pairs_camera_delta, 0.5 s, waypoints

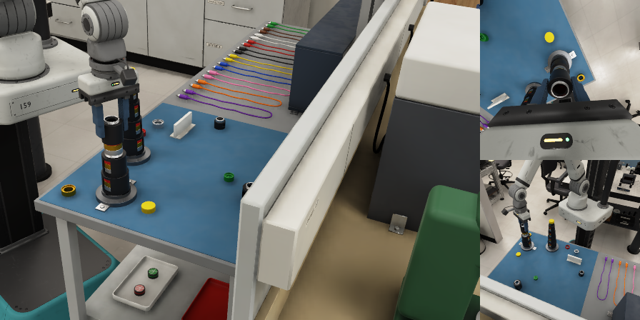R -265 -67 1148, -6 85 52, -74 31 -60, 44. Base. Camera 732, 6 -85 -52

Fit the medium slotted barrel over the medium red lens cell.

position x=-1 y=+10 z=+7 grip=-11 | base forward=+0 left=+0 turn_left=+0.0
